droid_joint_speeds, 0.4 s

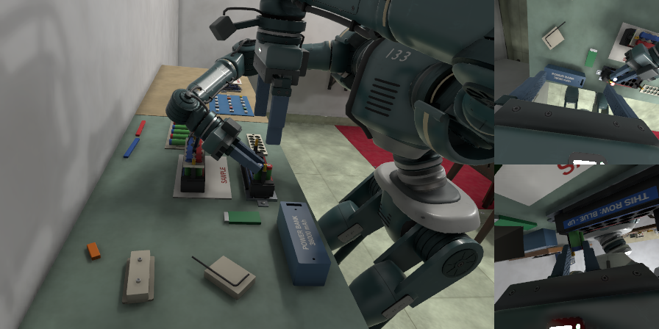R joints 83 15 -101 73 -34 92 -108, 350 11 76, -81 31 -49, -35 -94 -1, 23. L joints 119 47 -95 114 -65 97 -112, 378 175 239, 0 0 -100, 0 -100 0, 110. Torso joints 321. Base. Camera 488 665 417, -16 -87 -46, -99 12 11

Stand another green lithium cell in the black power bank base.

[0.04, 0.00, -0.01, -0.01, 0.04, 0.03, 0.00, 0.71, -0.01, 0.00, 0.00, 0.01, -0.01, -0.01, 0.00, 0.00, 0.004, 0.000, 0.000, 0.000]
